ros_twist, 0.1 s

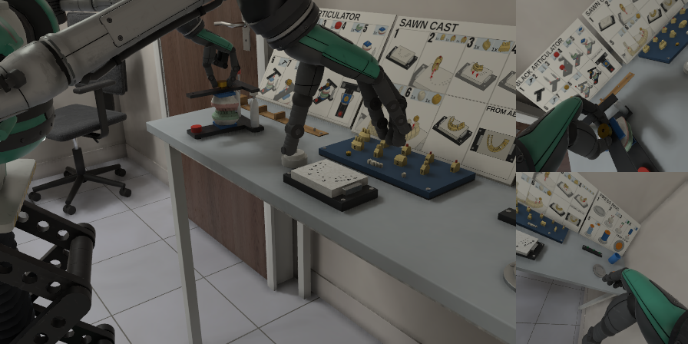R 496 -384 227, 1 0 -100, 100 0 1, 96, tips 15 -12 123, 21 106 124, 4 106 125, -13 107 122, -28 104 102. L 497 365 130, -1 -1 -100, -99 -13 1, 20, tips 15 -28 124, 24 -63 126, 6 -63 125, -10 -41 57, -21 -41 51. Base. Camera 276 -903 428, 21 89 -39, 97 -25 -5

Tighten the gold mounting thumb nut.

right_twist: {linear: {x: 0.000, y: 0.000, z: 0.000}, angular: {x: 0.00, y: 0.00, z: 0.00}}
right_gripper: {position: 0.096}
right_thumb: {thumb_x: 0.000, thumb_y: 0.000, thumb_z: 0.000}
right_index: {index_x: 0.000, index_y: 0.000, index_z: 0.000}
right_middle: {middle_x: 0.000, middle_y: 0.000, middle_z: 0.000}
right_ring: {ring_x: 0.000, ring_y: 0.000, ring_z: 0.000}
right_little: {little_x: 0.000, little_y: 0.000, little_z: 0.000}
left_twist: {linear: {x: -0.008, y: 0.002, z: -0.002}, angular: {x: 0.04, y: -0.03, z: -1.82}}
left_gripper: {position: 0.005}
left_thumb: {thumb_x: 0.000, thumb_y: 0.000, thumb_z: 0.000}
left_index: {index_x: 0.000, index_y: 0.000, index_z: 0.000}
left_middle: {middle_x: 0.000, middle_y: 0.000, middle_z: 0.000}
left_ring: {ring_x: 0.000, ring_y: 0.000, ring_z: 0.000}
left_little: {little_x: 0.000, little_y: 0.000, little_z: 0.000}
cmd_vel: {linear: {x: 0.000, y: 0.000}, angular: {z: 0.00}}
